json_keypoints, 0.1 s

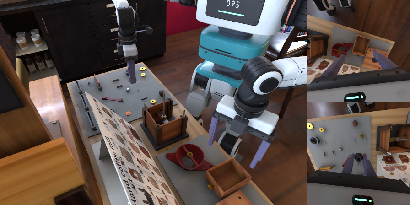R 429 -269 953, 0 -1 -100, 62 78 -1, 33. L 533 220 957, 0 0 -100, 0 100 0, 113. Base. Camera 933 272 1455, -57 -48 -66, -62 78 -3
{"right": {"points": [429.2, -267.3, 1072.8, 412.9, -289.4, 953.1, 445.7, -247.8, 952.7]}, "left": {"points": [532.9, 219.6, 1077.1, 532.9, 286.1, 957.1, 533.0, 153.1, 957.1]}, "base": [0.0, 0.0, 0.000]}

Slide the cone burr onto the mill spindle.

{"right": {"points": [438.3, -220.3, 1095.9, 432.8, -228.9, 975.9, 444.5, -212.2, 975.9]}, "left": {"points": [532.7, 219.7, 1076.6, 532.6, 286.1, 956.6, 532.7, 153.1, 956.6]}}
